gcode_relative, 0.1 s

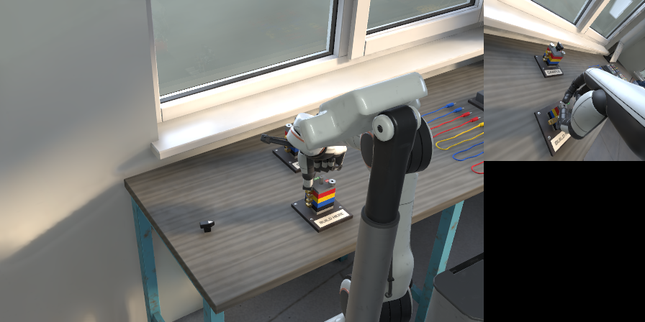R 537 -195 94, 2 -4 -100, 60 -80 5, 3, tips 24 49 154, 27 82 156, 9 64 89, -14 61 80, -31 59 72. Base. Camera -514 642 1128, 70 -41 -59, -50 -86 0

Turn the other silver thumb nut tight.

G91 G1 X0.0 Y0.0 Z0.0 A0.0 B0.1 C-0.8 S0.0
